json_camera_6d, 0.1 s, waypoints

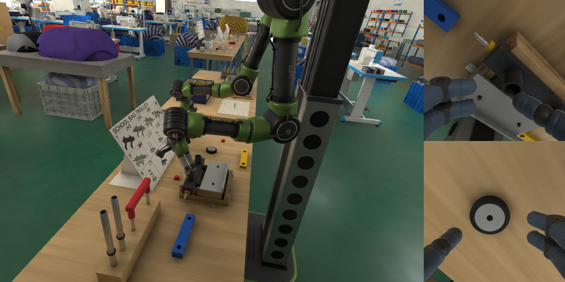R -152 -102 1435, -8 88 47, -65 31 -69, 69, tips 0 -44 146, 12 43 147, -12 43 146. L -90 106 895, 22 83 50, -45 -37 81, 34, tips 0 26 129, 12 -25 131, -12 -25 131. Base. Camera 685, 7 -87 -49
{"right": {"position": [-0.152, -0.102, 1.435], "rotation": [0.757, 0.364, -0.543, -0.649, 0.314, -0.693], "gripper": 0.069, "thumb": [0.000, -0.044, 0.146], "index": [0.012, 0.043, 0.147], "middle": [-0.012, 0.043, 0.146]}, "left": {"position": [-0.090, 0.106, 0.895], "rotation": [-0.864, 0.408, -0.295, -0.452, -0.369, 0.812], "gripper": 0.034, "thumb": [0.000, 0.026, 0.129], "index": [0.012, -0.025, 0.131], "middle": [-0.012, -0.025, 0.131]}, "base": [0.000, 0.000, 0.000]}

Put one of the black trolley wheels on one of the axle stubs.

{"right": {"position": [-0.153, -0.103, 1.434], "rotation": [0.753, 0.364, -0.548, -0.652, 0.306, -0.693], "gripper": 0.069, "thumb": [0.000, -0.043, 0.146], "index": [0.012, 0.042, 0.147], "middle": [-0.012, 0.043, 0.146]}, "left": {"position": [-0.075, 0.076, 0.938], "rotation": [-0.953, 0.220, -0.209, -0.287, -0.426, 0.858], "gripper": 0.035, "thumb": [0.000, 0.026, 0.129], "index": [0.012, -0.026, 0.130], "middle": [-0.012, -0.026, 0.131]}, "base": [0.000, 0.001, 0.000]}
